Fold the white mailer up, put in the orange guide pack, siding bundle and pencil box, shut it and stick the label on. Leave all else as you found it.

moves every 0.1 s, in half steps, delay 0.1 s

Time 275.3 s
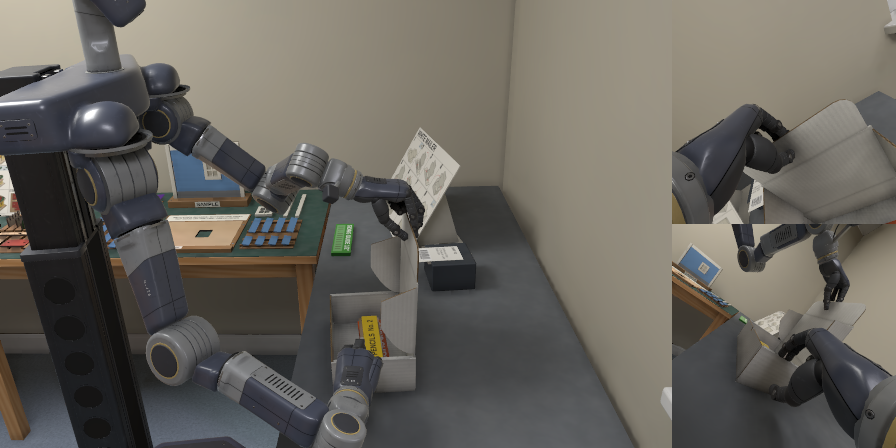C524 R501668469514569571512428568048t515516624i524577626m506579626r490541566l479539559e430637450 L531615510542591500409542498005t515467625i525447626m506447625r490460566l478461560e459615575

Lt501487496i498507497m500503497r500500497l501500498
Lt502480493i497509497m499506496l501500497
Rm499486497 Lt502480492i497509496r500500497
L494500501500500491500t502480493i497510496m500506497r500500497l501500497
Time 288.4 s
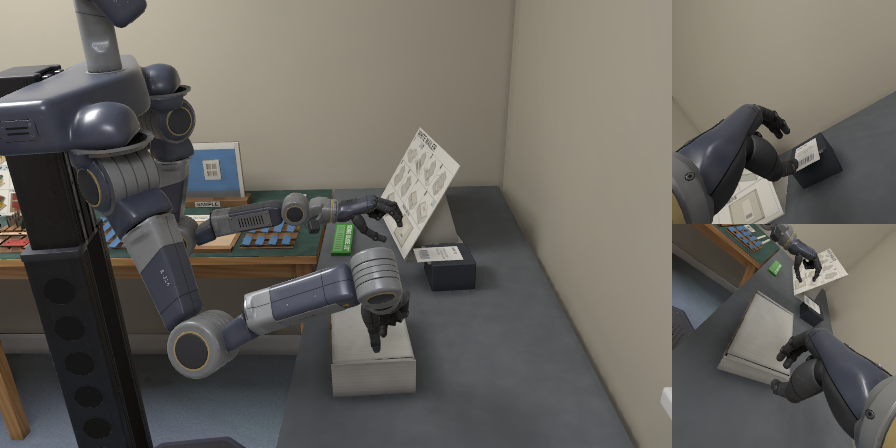C524 R512647469501600508516492598026t515524624i524567625m506563625r490541566l479539559e442630444 L527645578574567501433574499041t515481624i524425625m506425625r490460566l479461560e395645580

R504494503490498502500t500505500i500495500m500495500 L512536506
Rt500505500i500495500m500495500 L502518499
Rt500505500i500495500m500495500 L497504499
Rt500505500i500494500m500495500
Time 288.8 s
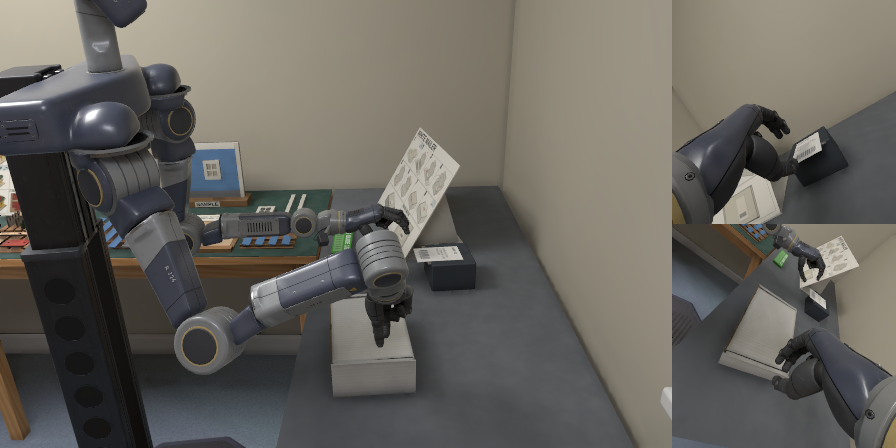C524 R513646469500600500515500599012t515531625i524560626m506555625r490541566l479539559e444628443 L531652582576564501436576499041t515481624i524425625m506425625r490460566l479461560e397645583

Rt500505500i500494500m500496500
Rt500505500i500494500
Rt500505500i500495500
Rt500505500
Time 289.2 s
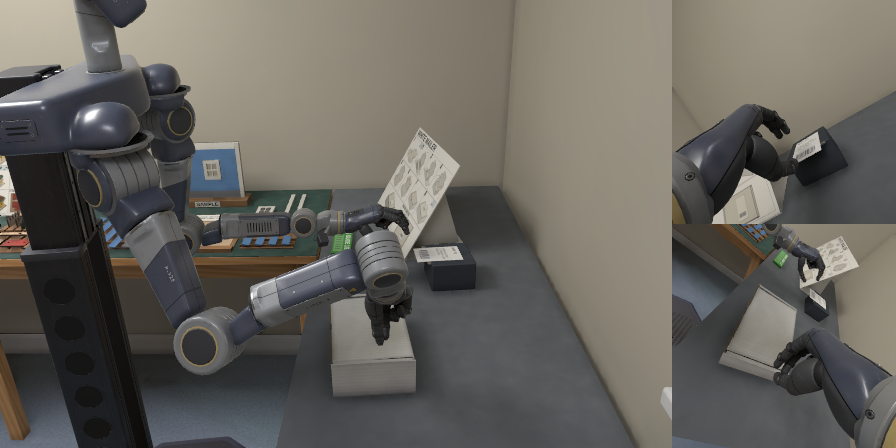C524 R513646469500600500515500599000t515537625i524553626m506551625r490541566l479539559e444628443 L531652582576564501436576499041t515481624i524425625m506425625r490460566l479461560e397645583

Rt500503500m500499500
Rt500505498i499496499m500497499r500500499l500500499
Rt500508497i498495498m500496498r500500497l500500497 L496500502
Rt500505498i499497498m500498498
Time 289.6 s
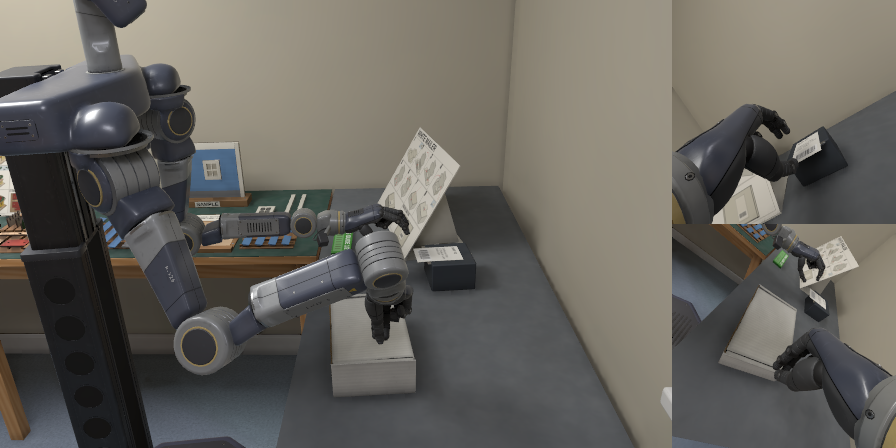C524 R513646469500600500515500599000t515541624i524550626m506550625r490541566l479539559e444628443 L531652582576564501436576499041t515481624i524425625m506425625r490460566l479461560e397645583

Rt500504499i499498499m500499499r500500497l501500497
Rr499500497l500501498 L498502501
L510516502
Ri500498499r500501498 L524530504t500498500i500502500m500502500
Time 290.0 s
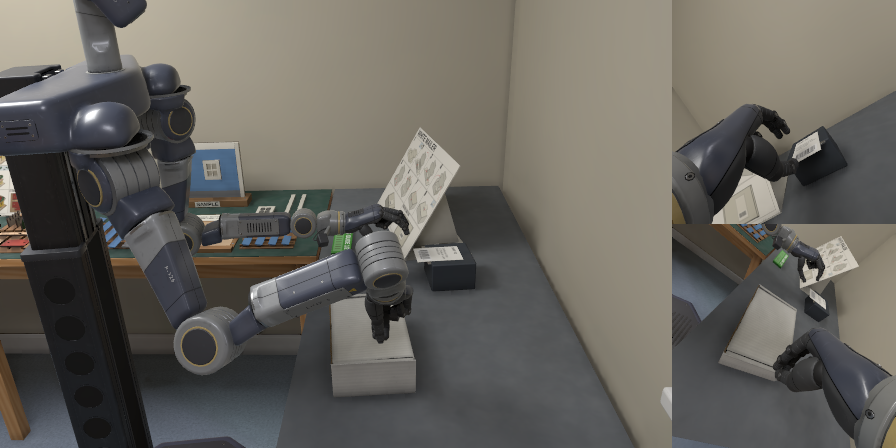C524 R513646469500600500515500599000t515541624i523550625m507550625r490541562l479540555e444628443 L531653582576564501436576499041t515481624i524425625m506425625r490460566l479461560e398645583

L535534503t500495500i500505500m500505500
L539532503t500493500i500505500m500507500
L532526502t500496500i500505500
L523518502t500496500i500505500m500505500
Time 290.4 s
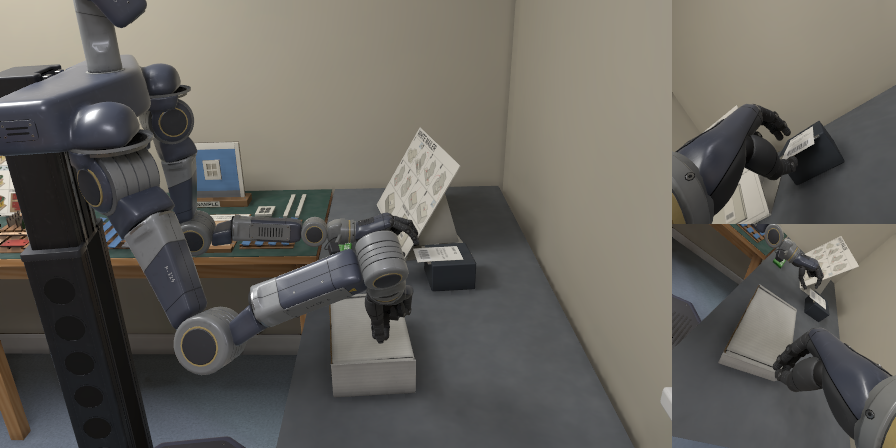C524 R513646469500600500515500599000t515542624i524550625m507550625r490541560l478540555e444628443 L539660582576564501436576499030t515476624i524430625m506431625r490460566l479461560e407644585

L517512503t500496500i500505500m500504500
L513510500t500499500i500501500m500501500
L509506500t500494499i500503499m500503499r500500498l500499499
Lt500499500i500501500m500501500r499500500l500499500
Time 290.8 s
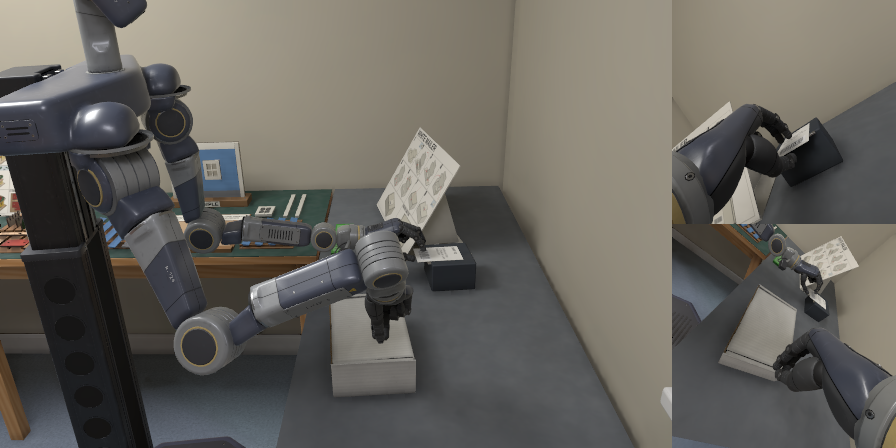C524 R513646469500600500515500599000t515542624i524550625m507550625r490541560l478540555e444628443 L544663582576564501436576499023t515473624i524434625m506434625r490460566l479461560e411643586

Lt500496499i500503499m500502499r500500499l500500499
Lt500500501i500500501m500501500r500500501l500500501
Lt500497500i500503500m500504500
Lt500497501i500504501
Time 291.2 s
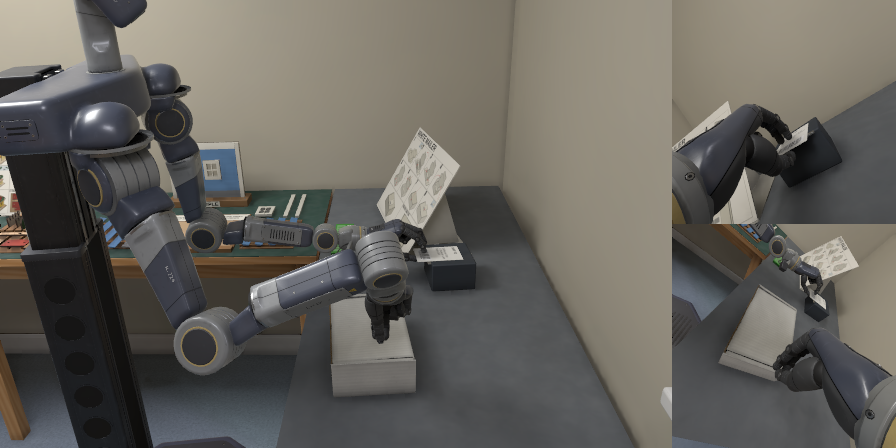C524 R513646469500600500515500599000t515542624i524550625m507550625r490541560l478540555e444628443 L544663582576564501436576499018t515470624i524436625m506437625r490460566l479461559e411643586

Lt500495500i500505500m500504501
Lt500495500i500505500m500504500
Lt500495500i500506500m500505500
Lt499495500i500506500m500505500
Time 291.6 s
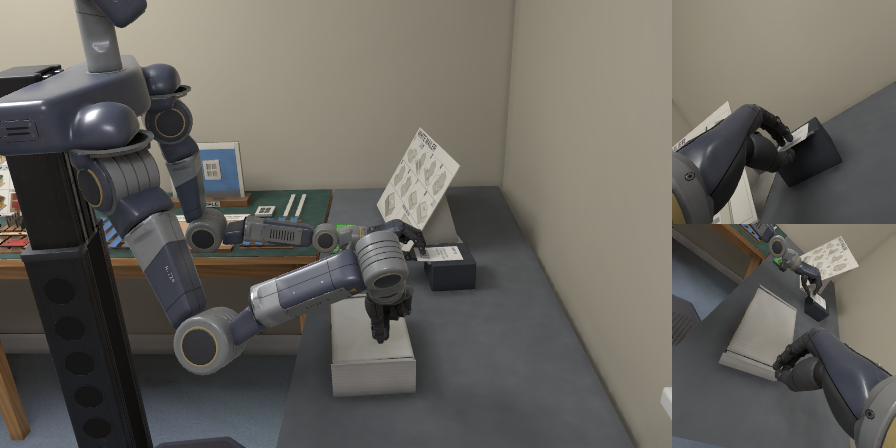C524 R513646469500600500515500599000t515542624i524550625m507550625r490541560l478540555e444628443 L544663582576564501436576499007t516464625i524443626m506442625r490460566l479461560e411643586

Lt499495500i500506500m500505500
Lt500494499i500502499m500505500
Lt500495498i499504498m500502499r500500499l500500499
Lt501490496i498505497m500503497r500500497l500500498
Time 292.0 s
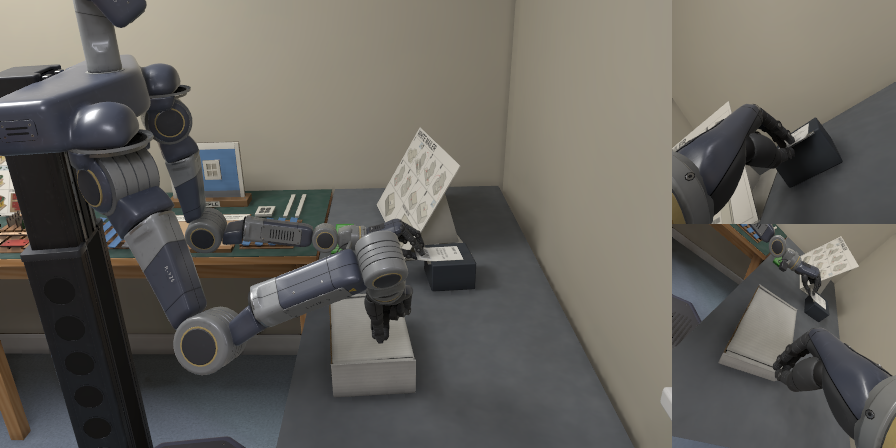C524 R513646469500600500515500599000t515542624i524550625m507550625r490541560l478540555e444628443 L544663582577564501436577499002t515462625i524446626m506446626r490460566l479461560e411643586

Lt501487495i498507497m499505496l501500497
Lt501488496r500500497
Lt501490497m499506497r500500497l501500497
Lt501491497r500500497
